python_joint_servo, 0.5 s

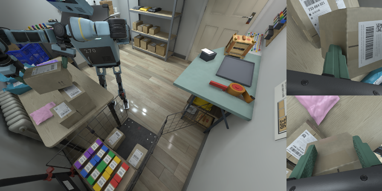R joints 138 52 -103 94 107 -108 114, 475 -342 1096, -18 -11 -98, -93 -30 20, 66. L joints 134 4 -88 107 -95 72 -67, 400 -137 1108, 35 -36 -86, 2 -92 40, 0. Torso joints 436. Base. Camera 1035 309 1490, -63 7 -77, 13 99 -2
right.servo_j([2.407, 0.914, -1.792, 1.648, 1.872, -1.884, 1.984])
right.gripper.move(0.066)
left.servo_j([2.339, 0.070, -1.534, 1.862, -1.665, 1.248, -1.169])
left.gripper.move(0.000)
torso.move(0.436)
base.move(0.000, 0.000, 0.000)

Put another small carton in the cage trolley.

right.servo_j([2.410, 0.911, -1.790, 1.657, 1.876, -1.883, 1.995])
left.servo_j([2.339, 0.069, -1.530, 1.863, -1.676, 1.237, -1.167])
base.move(0.012, 0.017, 0.046)
